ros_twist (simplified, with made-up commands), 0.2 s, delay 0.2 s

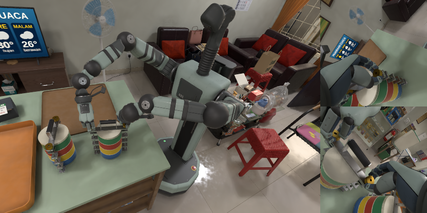R 602 -160 215, -2 -1 -100, 42 91 -1, 19, tips 12 23 104, 20 55 105, 6 55 105, -9 34 51. L 477 -81 214, 0 0 -100, 27 96 0, 18, tips 14 -24 104, 20 -55 105, 5 -55 105, -8 -34 51. Base. Camera 775 330 810, -59 -45 -67, -71 69 15

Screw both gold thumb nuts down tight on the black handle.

right_twist: {linear: {x: -0.002, y: -0.002, z: -0.001}, angular: {x: -0.03, y: -0.02, z: -1.02}}
right_gripper: {position: 0.005}
right_thumb: {thumb_x: 0.000, thumb_y: 0.000, thumb_z: 0.000}
right_index: {index_x: 0.000, index_y: 0.000, index_z: 0.000}
right_middle: {middle_x: 0.000, middle_y: 0.000, middle_z: 0.000}
right_ring: {ring_x: 0.000, ring_y: 0.003, ring_z: -0.005}
left_twist: {linear: {x: 0.004, y: 0.001, z: 0.001}, angular: {x: 0.01, y: -0.04, z: -1.05}}
left_gripper: {position: 0.003}
left_thumb: {thumb_x: 0.000, thumb_y: 0.000, thumb_z: 0.000}
left_index: {index_x: 0.000, index_y: 0.000, index_z: 0.000}
left_middle: {middle_x: 0.000, middle_y: 0.000, middle_z: 0.000}
left_ring: {ring_x: 0.000, ring_y: -0.005, ring_z: -0.005}
cmd_vel: {linear: {x: 0.000, y: 0.000}, angular: {z: 0.00}}
